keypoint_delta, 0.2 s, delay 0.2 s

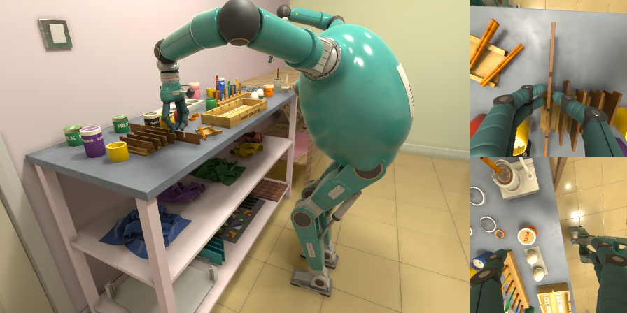R 254 124 1532, 1 100 0, 80 0 -60, 126, tips 0 -75 146, 12 74 147, -12 74 147. L -205 268 844, 0 100 -1, -47 0 -88, 12, tips 0 15 146, 12 -13 147, -12 -13 147. Base. Camera 1167, -1 41 91, 100 3 0

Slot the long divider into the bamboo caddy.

Rt500500500i500500500m500500500 L500512500500501500500501500t500500499i500500500m500500500 B500500500
